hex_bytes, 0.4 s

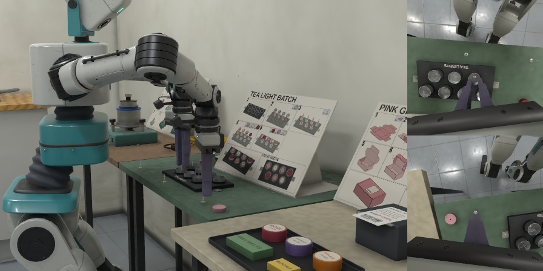R 6 409 1428, 0 100 0, -17 0 99, 0. L -69 395 1723, 0 100 0, -64 0 77, 17. Base. Camera 1242, 0 18 98, 100 1 0

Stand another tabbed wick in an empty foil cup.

767A3F5F3800800800FFF855AD771E7ED8BB987DD4800800800
